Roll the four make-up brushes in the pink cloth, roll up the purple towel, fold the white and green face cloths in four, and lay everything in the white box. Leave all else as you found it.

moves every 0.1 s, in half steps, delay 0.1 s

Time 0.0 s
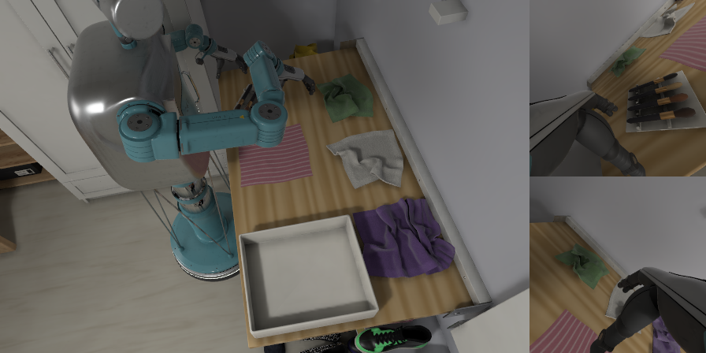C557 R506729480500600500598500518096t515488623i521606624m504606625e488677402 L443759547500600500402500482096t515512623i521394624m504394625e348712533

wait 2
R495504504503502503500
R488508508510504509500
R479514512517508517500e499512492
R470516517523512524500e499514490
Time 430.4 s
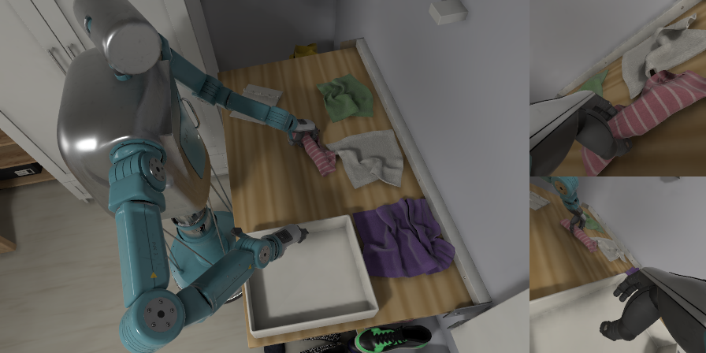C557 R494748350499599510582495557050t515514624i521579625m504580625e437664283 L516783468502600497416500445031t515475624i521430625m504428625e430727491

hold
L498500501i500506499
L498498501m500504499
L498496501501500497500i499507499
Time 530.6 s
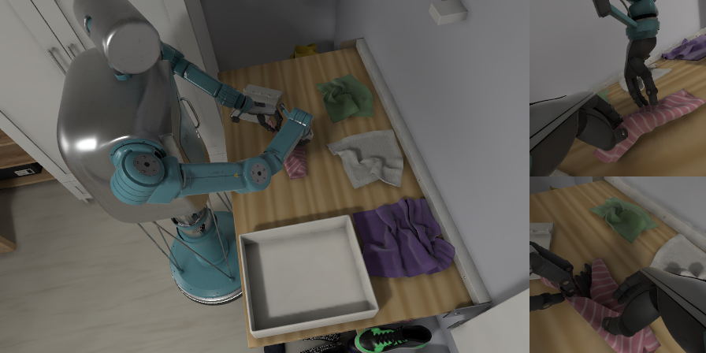C557 R500772461443582505574550545036t515521624i521572625m504572625e472704388 L486770476525594477405520477000t517458622i521444625m504445624e392716525

R490514501e500496506
R492514496e501502496
R492508494e502506489
R492504494e505506483
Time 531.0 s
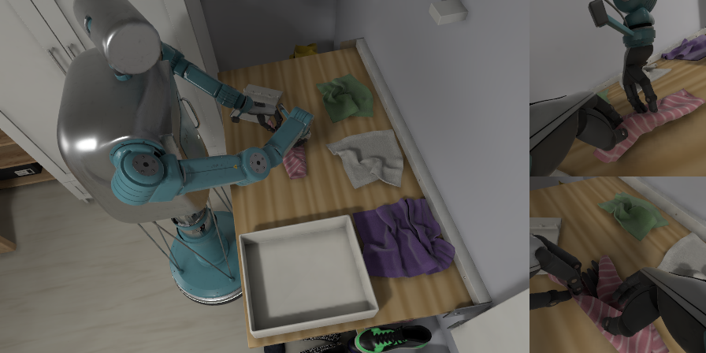C557 R498775461442581504573550546036t515521624i521572625m504572625e472704388 L486769476525594477405520477000t517458622i521444625m504445624e392716525

R492502494e507504483
R492502494e507502483
R489500493e507502483
R489500493e507500483
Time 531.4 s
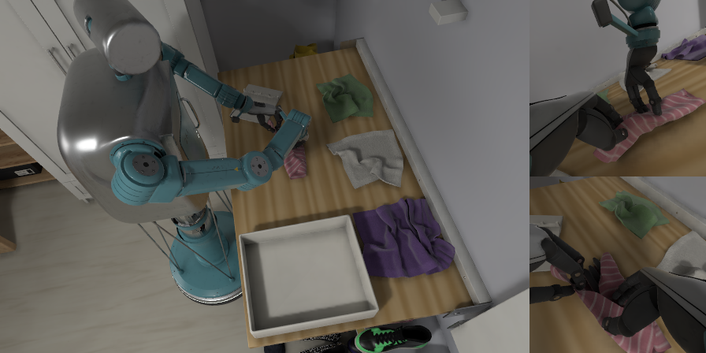C557 R497775460442581504573550546036t515521624i521572625m504572625e473704384 L486769476525594477405520477000t517458622i521444625m504445624e393716525

R492500494e507498485
R494500496e507498489
R497500497e504498494
hold
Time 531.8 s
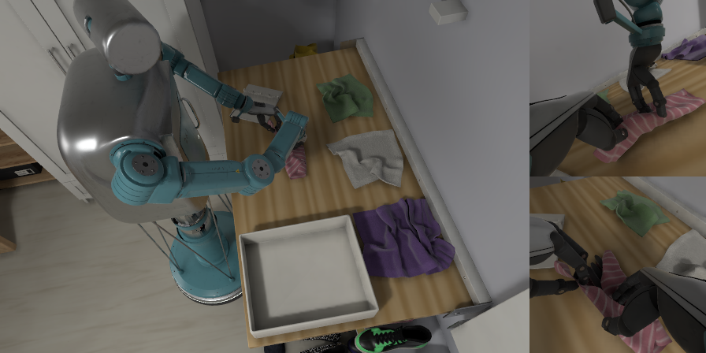C557 R495775459442581504573550546036t515521624i521572625m504572625e475704382 L486769476525594477405520477000t517458622i521444625m504445624e392716525

hold
hold
R499500498
R498500494
R497500491e509496484
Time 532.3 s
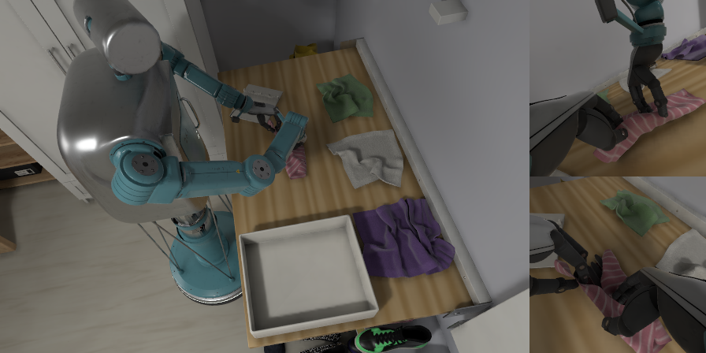C557 R495775458442581504573550546036t515521624i521572625m504572625e475704381 L486769476525594477405520477000t517458622i521444625m504445624e392716525

R493500487e512494481
R495498487
R497500486
R500500487
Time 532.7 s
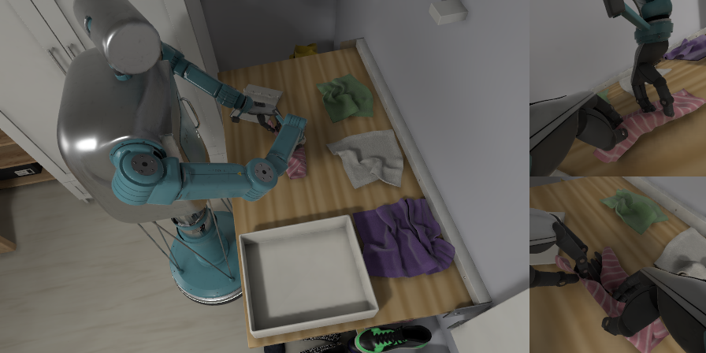C557 R494775455442581504573550546036t515521624i521572625m504572625e477704377 L486769476525594477405520477000t517458622i521444625m504445624e392716525

R502500487500498500500
R502500489
R502500487500498500500
R502500487499498498500
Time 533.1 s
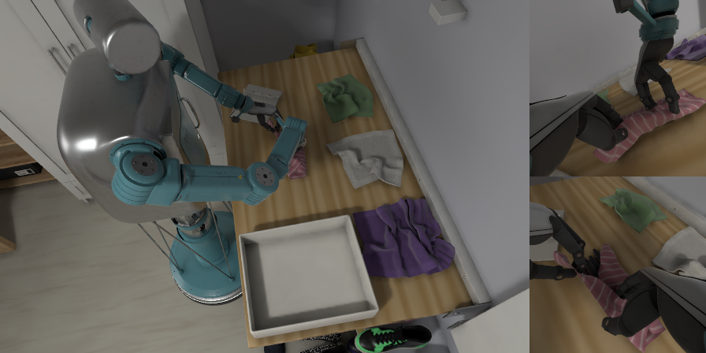C557 R495775453442581503573550547036t515521624i521572625m504572625e477704374 L486769476525594477405520477000t517458622i521444625m504445624e392716525

R502500487499496498500
R502500489
R504500488498496501500
R504498488497494499500
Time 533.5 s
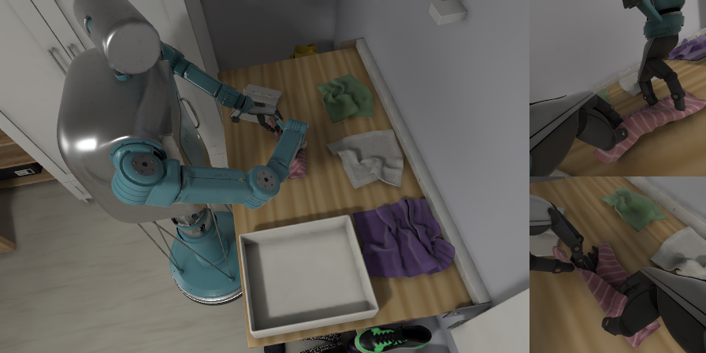C557 R495775450443582501572550548036t515521624i521572625m504572625e478704372 L486769476525594477405520477000t517458622i521444625m504445624e392716525

R504498488497494499500
R502500489
R502500493500498500500
R501500496500498500500
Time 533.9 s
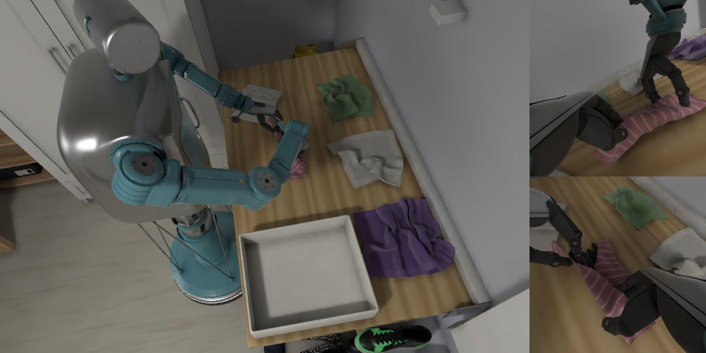C557 R496775448443582499571550550036t515521624i521572625m504572625e479704371 L486769476525594477405520477000t517458622i521444625m504445624e392716525

hold
hold
hold
R501500496497502499500t500502500i500499500m500499500
R504500492495504498500t500506499i500496499m500498499
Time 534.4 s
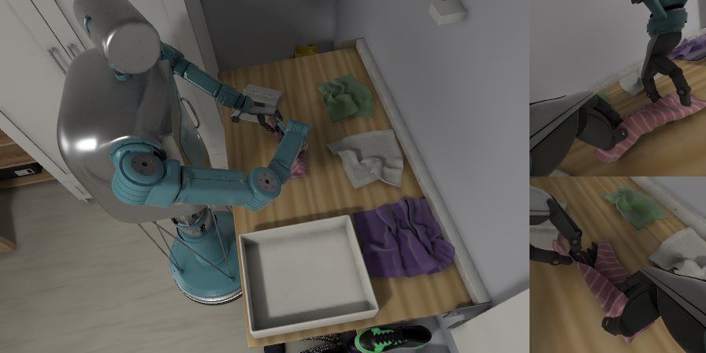C557 R496775447444583498571550549035t515522624i521572625m504572625e479704371 L486769476525594477405520477000t517458622i521444625m504445624e392716525

R505498490494504496500t500504500i500496500m500496500
R506498492497504497500t500504500i500497500m500498500
R505500496t500500501i500500501
R504500499t500503500i500496500m500496500
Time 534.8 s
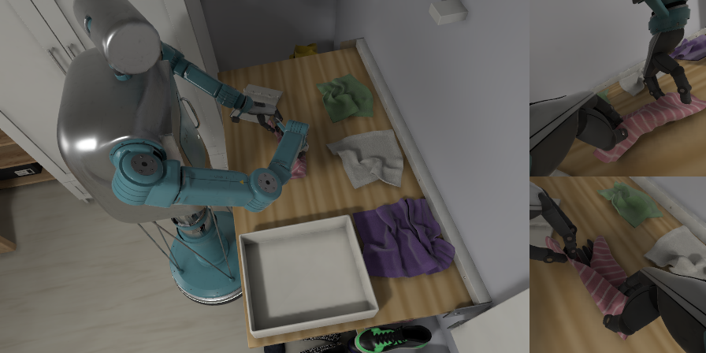C557 R497775445445583497573550546028t515526624i521569626m504569625e479703370 L486769476525594477405520477000t517458622i521444625m504445624e392716525

R503500501t500504500i500495500
R505500502t500505500i500494500m500495500
Rt500504500i500495500m500495500
R505502502t500504500i500495500m500495500
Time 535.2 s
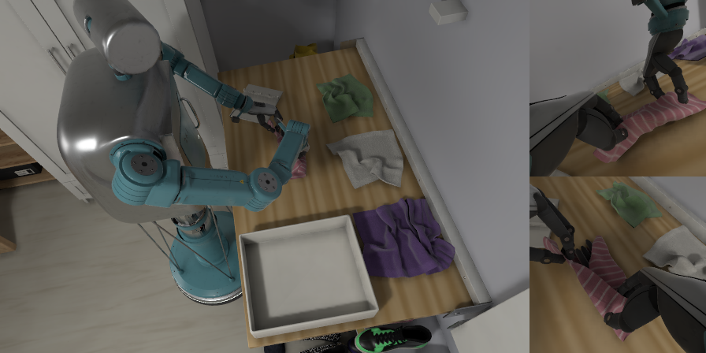C557 R498775446445583497573550546018t515530624i521563626m504564625e479703370 L486769476525594477405520477000t517458622i521444625m504445624e392716525

R505502502t500504500i500495500m500495500
R503502503t500504500i500495500m500495500
R503502503t500504500i500496500m500495500
R504504505t499504500i500494500m500495500
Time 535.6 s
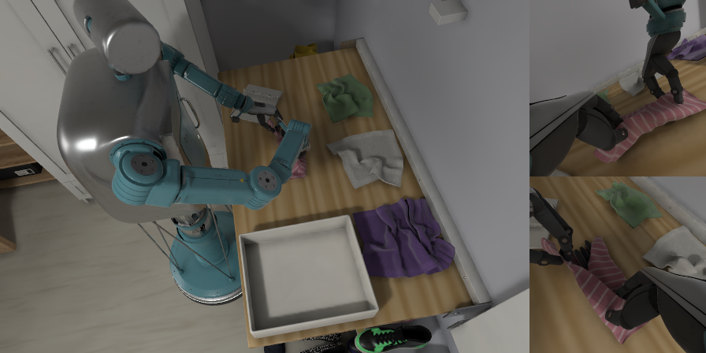C557 R499775446445583497573550546007t516535624i521556626m504557625e479703371 L486769476525594477405520477000t517458622i521444625m504445624e392716525

R504504505t499504500i500494500m500495500
Rt500505500i500494500m500495500
Rt500505500i500493499m500495500
R500500500t500505500m500495500
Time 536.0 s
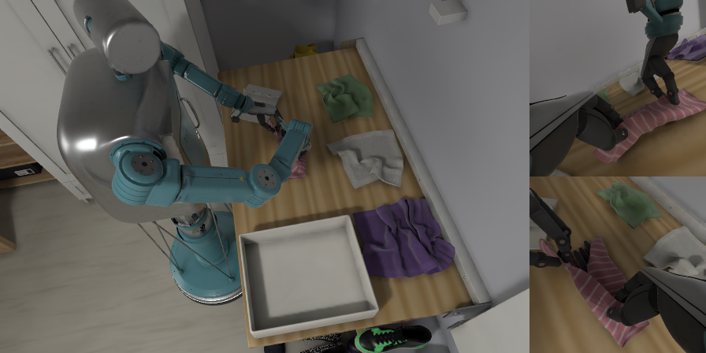C557 R499776447445583497573550546000t515538625i521551626m504552626e479703373 L486769476525594477405520477000t517458622i521444625m504445624e392716525

Rt500507499m500494499
Rt501509497i500494498m500497498
Rt502518494i499489496m500495497
Rt502525490i498485493m501493495
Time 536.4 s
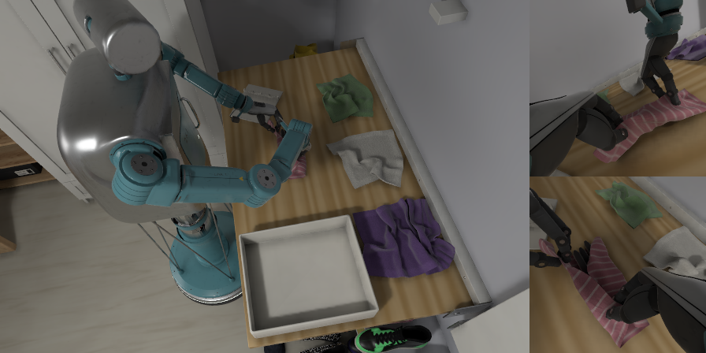C557 R499776447445583497573550546000t516537626i522549625m504550625e479703373 L486769476525594477405520477000t517458622i521444625m504445624e392716525

Rt502525490i497485493
hold
hold
hold
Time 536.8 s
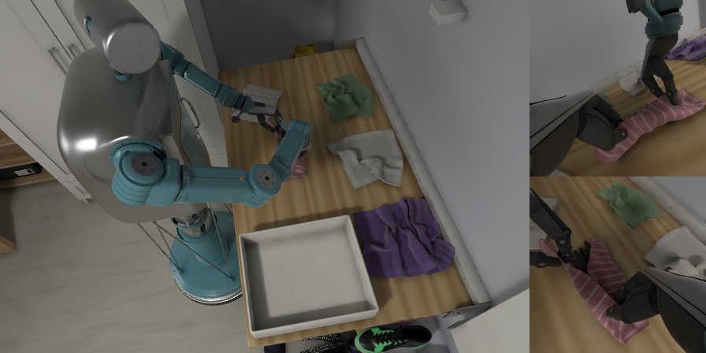C557 R499776447445583497573550546000t516539625i525548625m505550625e479703373 L486769476525594477405520477000t517458622i521444625m504445624e392716525

Ri495486494
hold
hold
hold
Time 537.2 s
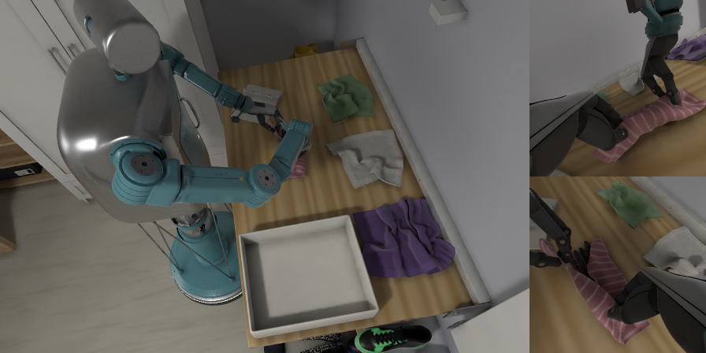C557 R499776447445583497573550546000t512539625i517549625m505551625e479703373 L486769476525594477405520477000t517458622i521444625m504445624e392716525

hold
hold
R497496499503502497500
R494490496507506491500
R488486490512508487500 L498500501
